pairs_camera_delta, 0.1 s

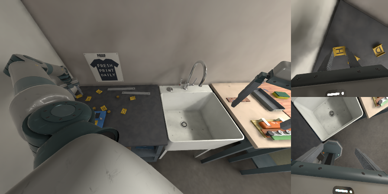R 393 57 338, 0 67 75, 78 47 -42, 128. L -630 -19 911, 0 66 75, 81 -44 38, 48. Base. Head 39 48. Camera 706, 0 -66 -75

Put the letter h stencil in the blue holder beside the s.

R: position x=+0 y=+1 z=-1 rotation rx=+0.1 ry=+0.0 rz=+0.0 | L: position x=+14 y=-9 z=-31 rotation rx=-0.1 ry=+6.2 rz=+6.9 grip=-4 | base forward=+0 left=+0 turn_left=+0.0
